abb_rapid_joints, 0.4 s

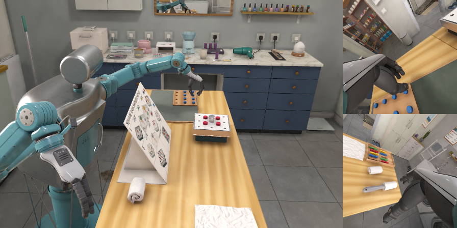R joints 145 84 -82 95 -106 105 -148, 465 -553 1073, 0 0 -100, 87 -50 0, 96, tips 15 -12 123, 21 106 124, 4 106 125. L joints 101 83 -65 92 71 -77 32, 555 556 930, 0 0 -100, -91 -41 1, 23, tips 15 -28 124, 24 -66 126, 6 -66 125. Torso joints 136. Base. Camera 836 -1047 1588, -23 87 -44, 97 26 1
T_ROB_R: MoveAbsJ [144.5,84.4,-81.9,95.4,-106.3,104.7,-148.2], vmax, fine, tool0;
T_ROB_R: g_MoveTo 96.0;
T_ROB_R: Set_thumb [15.0,-12.0,123.1];
T_ROB_R: Set_index [21.2,105.6,124.3];
T_ROB_R: Set_middle [4.0,106.3,125.3];
T_ROB_L: MoveAbsJ [101.0,83.3,-65.1,91.8,70.6,-77.1,31.6], vmax, fine, tool0;
T_ROB_L: g_MoveTo 23.3;
T_ROB_L: Set_thumb [15.2,-27.8,124.3];
T_ROB_L: Set_index [23.7,-66.0,125.5];
T_ROB_L: Set_middle [5.8,-66.1,125.4];
Set_torso [136.5];
Set_base [0.0,0.0,0.0];

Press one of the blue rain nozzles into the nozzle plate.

T_ROB_L: MoveAbsJ [95.5,88.1,-67.5,89.3,72.8,-67.7,28.2], vmax, fine, tool0;
T_ROB_L: g_MoveTo 23.2;
T_ROB_L: Set_thumb [15.4,-28.4,124.2];
T_ROB_L: Set_index [23.5,-66.8,125.6];
T_ROB_L: Set_middle [5.9,-66.0,125.5];
